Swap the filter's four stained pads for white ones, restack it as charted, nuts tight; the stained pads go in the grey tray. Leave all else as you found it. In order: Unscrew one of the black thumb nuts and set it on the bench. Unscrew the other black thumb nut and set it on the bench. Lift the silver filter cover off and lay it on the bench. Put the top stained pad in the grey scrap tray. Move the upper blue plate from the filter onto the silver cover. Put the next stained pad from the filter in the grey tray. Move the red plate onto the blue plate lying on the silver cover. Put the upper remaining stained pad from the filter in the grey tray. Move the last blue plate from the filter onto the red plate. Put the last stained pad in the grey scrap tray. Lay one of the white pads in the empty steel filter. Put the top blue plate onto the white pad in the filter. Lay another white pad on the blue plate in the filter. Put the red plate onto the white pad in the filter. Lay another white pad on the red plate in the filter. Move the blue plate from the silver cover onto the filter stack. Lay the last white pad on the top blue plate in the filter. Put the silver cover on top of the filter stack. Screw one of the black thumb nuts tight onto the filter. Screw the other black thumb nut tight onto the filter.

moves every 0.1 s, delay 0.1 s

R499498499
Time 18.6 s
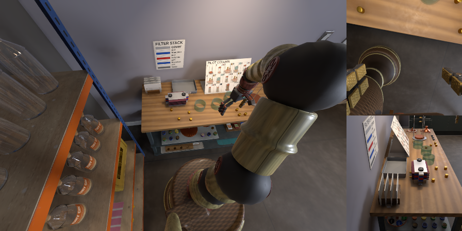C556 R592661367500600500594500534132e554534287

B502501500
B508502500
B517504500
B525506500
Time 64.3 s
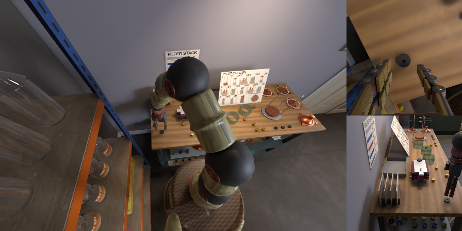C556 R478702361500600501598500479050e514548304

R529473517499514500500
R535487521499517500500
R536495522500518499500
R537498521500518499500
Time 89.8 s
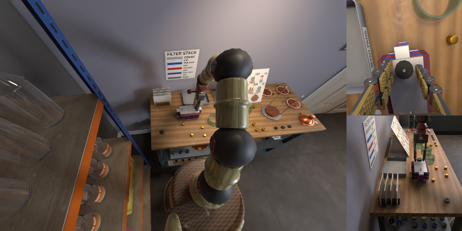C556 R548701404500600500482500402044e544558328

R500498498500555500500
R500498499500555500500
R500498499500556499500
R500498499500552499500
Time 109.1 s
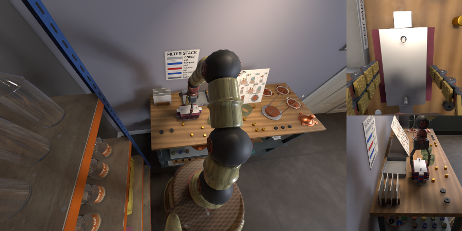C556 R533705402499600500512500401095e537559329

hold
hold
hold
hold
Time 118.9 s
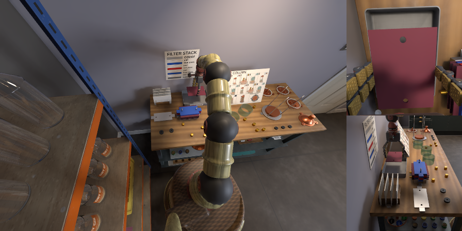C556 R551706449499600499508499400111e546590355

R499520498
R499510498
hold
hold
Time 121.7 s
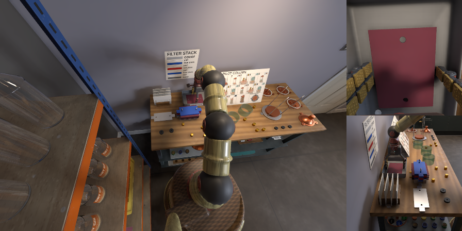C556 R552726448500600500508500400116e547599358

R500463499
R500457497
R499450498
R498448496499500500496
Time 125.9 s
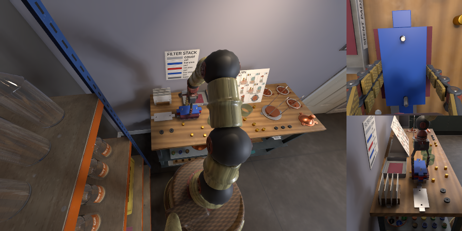C556 R533703402500600500512500401081e537557326

R491463498
R479470498
R464484497
R452496496
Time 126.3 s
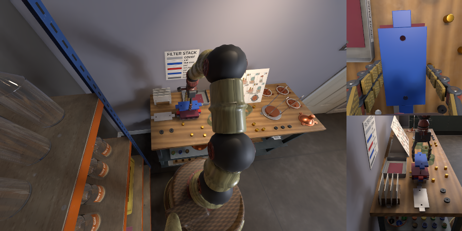C556 R527689402500600500512500401081e533552321

R446503494
R446503494
R447503494
R448503494
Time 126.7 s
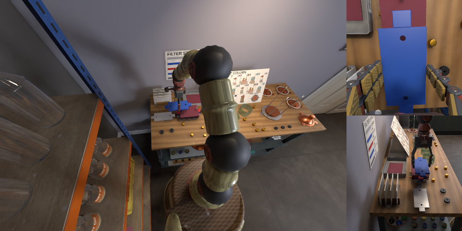C556 R504690400501600500512499401081e523553321

R449507495
R452514495
R465528496
R480541497
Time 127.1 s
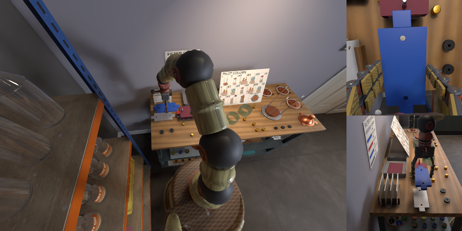C556 R482696398501600500512500401081e512559324

R493546499
R501541500
R503531500501500501500
R503522499
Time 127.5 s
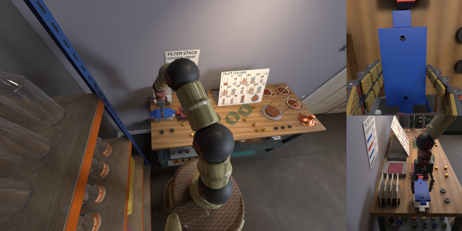C556 R479715397500600499512499401081e508569331

R502516499
R502514499500500500514
R502507500
R501501500
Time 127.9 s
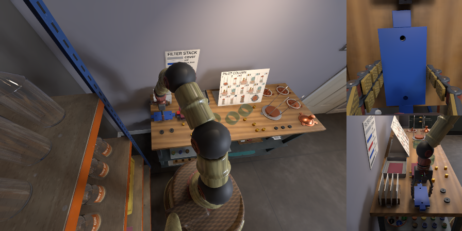C556 R479723397500600499512499401081e507573334

hold
Re497500505
hold
hold
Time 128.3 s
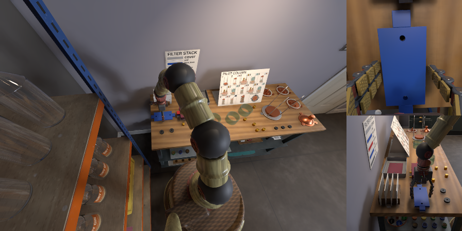C556 R479723397500600500512500401096e507573334

hold
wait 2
R502498499
R503498500
hold
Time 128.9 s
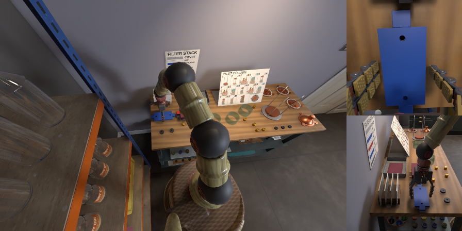C556 R479723397500600500512500401096e507573334

hold
hold
R501488499
R502475499
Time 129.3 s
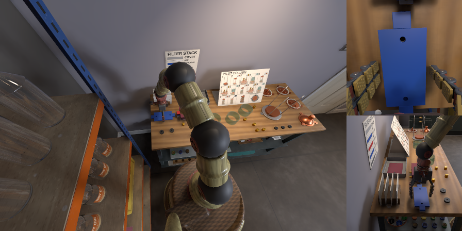C556 R479721397500600500512499401095e508572333

R502461500
R503453499
R507449499
R515451501500500500507
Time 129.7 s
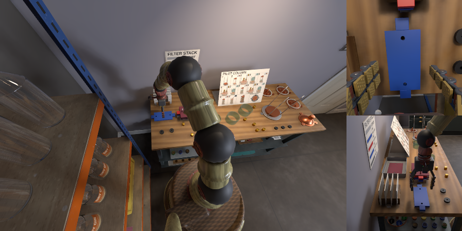C556 R480703397500600500512500401096e512561326

R532465502
R546481503499500500514
R554492504
R555497505500500500517
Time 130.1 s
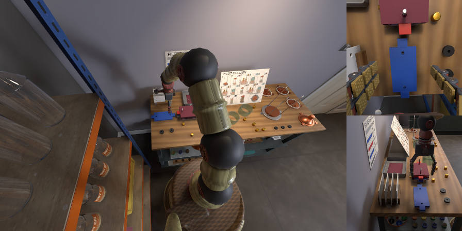C556 R498693399499600500512500401106e522554323

R555499504
R555499503500500499509
R555499503
R552503504500500499506
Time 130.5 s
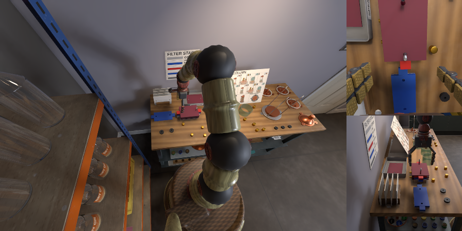C556 R521693401499600500512500401123e532553323

R540518503
R526532502
R512536500
R503531500
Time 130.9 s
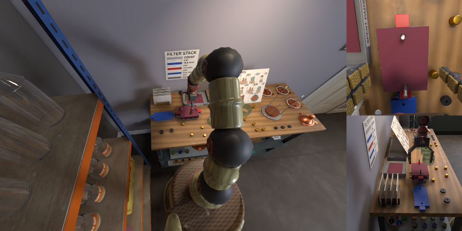C556 R533704403499600499512500401125e537559329

R500525498
R499518498
R499509499
hold
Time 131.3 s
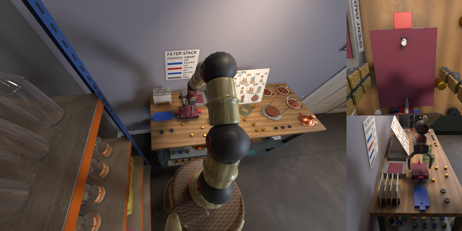C556 R534713402500600500512500401125e537564333

hold
R500498499500500500483
hold
hold
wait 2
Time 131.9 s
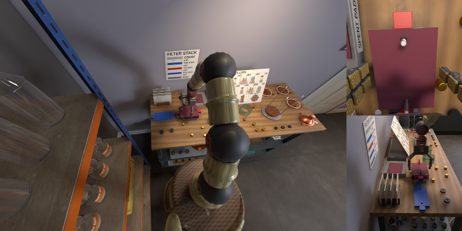C556 R534713402500600500512500401125e537564333

hold
hold
hold
hold
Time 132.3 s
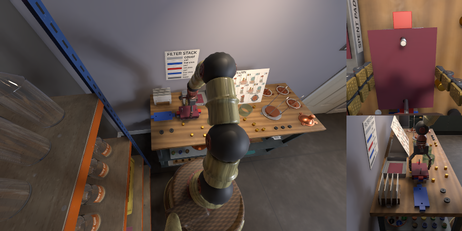C556 R534713402500600500512500401111e537564333

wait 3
R499499499
hold
hold
R499499499
hold
R499497499
R500489499
R500479498
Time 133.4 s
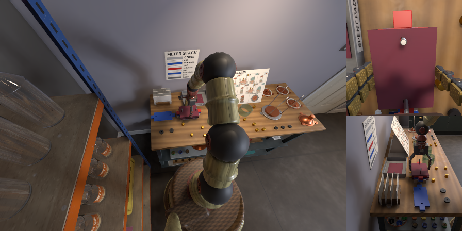C556 R533713402500600500512500401111e537563332

R500469498
R500464499
R501463502
R503467508
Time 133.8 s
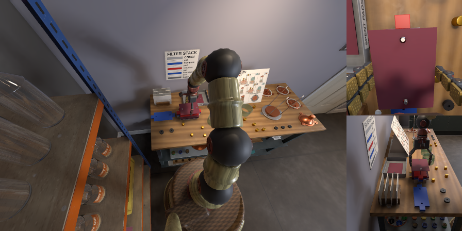C556 R533700403500600500512500401111e537556326

R509477522
R515487535500501500500
R518497542
R519500545501501500500
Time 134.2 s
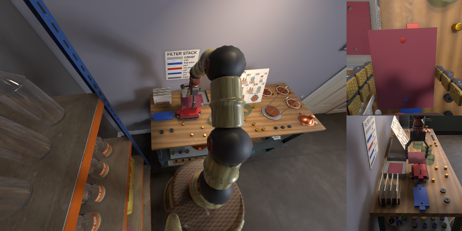C556 R538692414500600499511499401111e540559332

R519500545501502500500
R519500544
R519501544
R518505543502501499500
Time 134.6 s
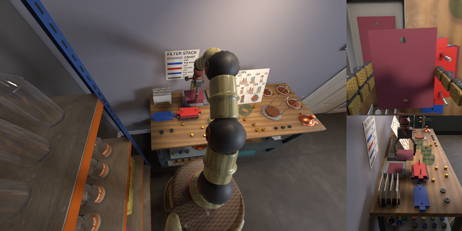C556 R546693433499600499510499400111e544572344

R514517536
R511530527501501500500
R506537514
R501536504
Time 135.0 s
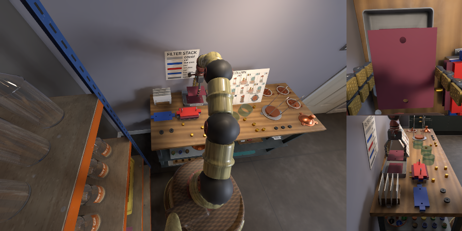C556 R552703448499600499508499400111e547587354

R499529498
R498519497
R499509498
hold
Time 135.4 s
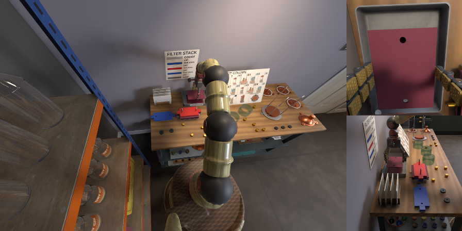C556 R552715448500600500508500400111e547592356

hold
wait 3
R499497498
hold
hold
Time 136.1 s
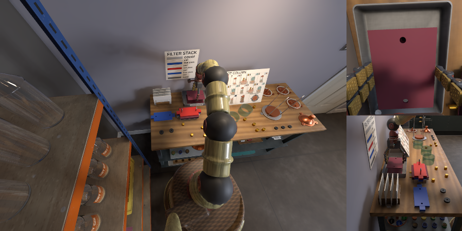C556 R552715448500600500508500400111e547592356

R499498498
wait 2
R499507498
R499516498
R499520498
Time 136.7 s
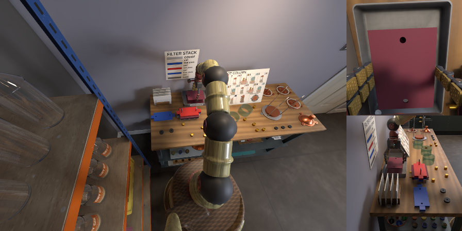C556 R552718448500600500508500400111e547595358

R500517500
R500515498
R500511498501500500510
R499505499501500500505
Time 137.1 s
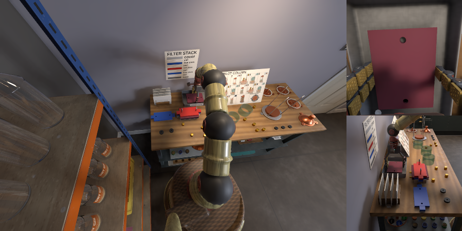C556 R552726448500600500508500400111e547599359

hold
hold
hold
hold
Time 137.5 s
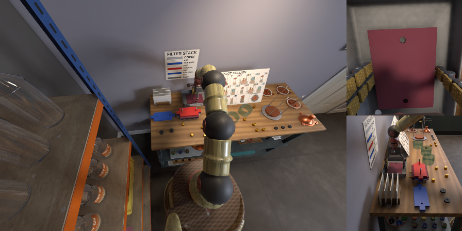C556 R552727448499600500508500400117e547600359

hold
hold
R500487498
R500474498
R500461499
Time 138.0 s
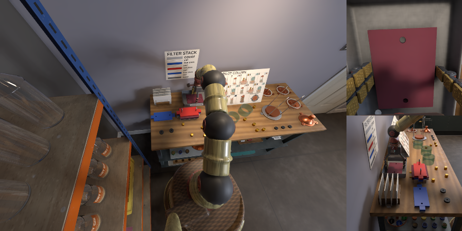C556 R552724448500600500508500400117e547596357

R499455497
R499449498
R498448494499500500496
R492455482
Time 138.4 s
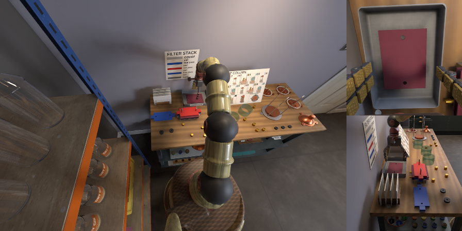C556 R552704448500600501508501400117e546584352

R486466467500499499491
R481481455
R479492449499499500486
R479499448
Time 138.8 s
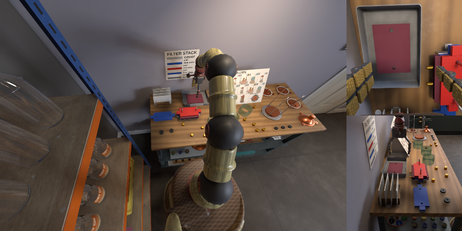C556 R546693433500600501509501400111e542567340

R479500449499499500489
R479500448499498500500
R479502450499498500496
R484515461
